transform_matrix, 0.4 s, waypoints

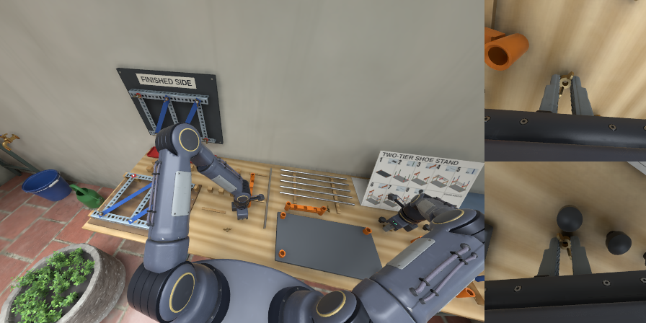R 477 -605 816, 0 0 -100, 54 -84 0, 14. L 398 88 825, 0 0 -100, -96 -28 0, 14. Base. Camera 53 14 1593, 67 14 -73, 20 -98 0
right matrix: 0.842 0.540 0.001 0.477 0.540 -0.842 -0.004 -0.605 -0.001 0.004 -1.000 0.816; gripper: 0.014
left matrix: 0.284 -0.959 0.002 0.398 -0.959 -0.284 0.001 0.088 -0.001 -0.002 -1.000 0.825; gripper: 0.014
base: 0.000 0.000 0.000

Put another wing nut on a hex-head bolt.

right matrix: 0.822 0.569 -0.006 0.473 0.569 -0.822 -0.006 -0.601 -0.009 0.002 -1.000 0.877; gripper: 0.000
left matrix: 0.683 -0.730 0.001 0.396 -0.730 -0.683 0.005 0.087 -0.003 -0.004 -1.000 0.889; gripper: 0.000
